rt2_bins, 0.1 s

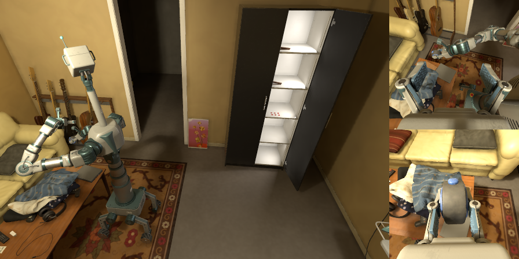R 500 -202 462, 84 12 -52, 14 -99 0, 31. L 305 -13 797, 24 -82 -52, -97 -25 -4, 96. Base. Camera -805 1231 1660, 9 -82 -57, -99 -10 0

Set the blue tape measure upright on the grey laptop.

0 128 127 128 128 128 128 254 128 127 128 128 128 128 0 128 128 128
